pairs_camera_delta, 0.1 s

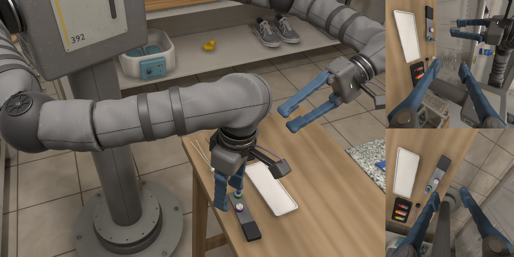R 75 133 695, -1 71 70, -56 58 -60, 48. L 219 -24 746, -81 58 12, -50 -56 -66, 44. Camera 695, 0 -72 -70

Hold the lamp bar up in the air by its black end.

R: position x=+18 y=+17 z=+3 rotation rx=-0.2 ry=+8.6 rz=+8.4 | L: position x=+0 y=+0 z=+0 rotation rx=+0.0 ry=-0.1 rz=+0.0
